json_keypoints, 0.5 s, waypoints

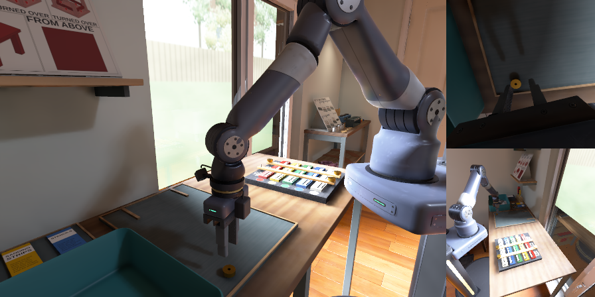R 549 142 70, -1 -1 -100, -56 -83 1, 36. Base. Camera 589 591 395, -7 -97 -24, -100 7 -1
{"arm": {"points": [549.9, 142.4, 190.2, 564.9, 164.9, 70.0, 533.5, 118.3, 70.4]}, "base": [0.0, 0.0, 0.000]}

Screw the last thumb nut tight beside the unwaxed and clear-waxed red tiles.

{"arm": {"points": [551.1, 162.4, 170.2, 564.1, 186.3, 50.0, 537.2, 136.8, 50.4]}}
